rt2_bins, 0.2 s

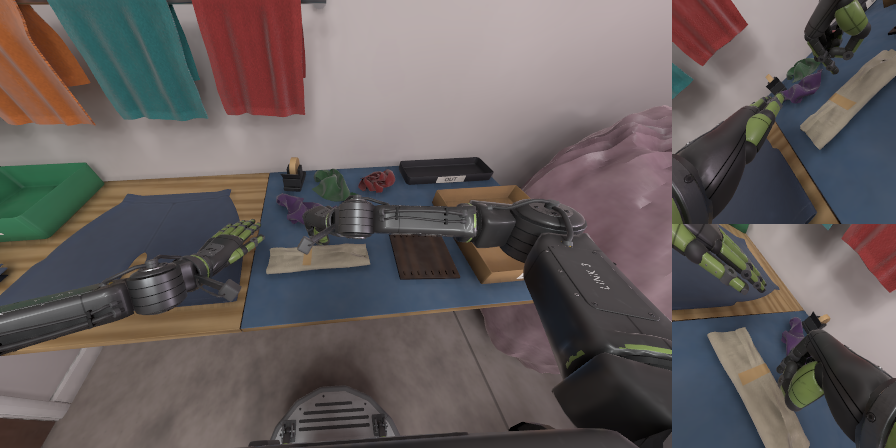R 497 35 875, 14 10 -99, 81 57 17, 0, tips 21 45 85, 17 53 126, 6 44 77, -10 40 67, -22 39 60. L 436 211 867, 29 -8 -95, -93 23 -30, 30, tips 56 -104 74, 26 -144 97, 4 -154 102, -18 -145 97, -40 -125 83. Base. Head -3 46. Camera 103 -3 1344, 69 -4 -72, -5 -100 0

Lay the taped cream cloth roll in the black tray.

0 128 128 128 128 128 128 110 125 98 149 129 152 127 127 155 156 126 149 160 127 139 155 128 128 128 128 128 128 178 128 128 128 128 128 128 128 128 128 128 128 128 128 128 128 128 128 128 128 128
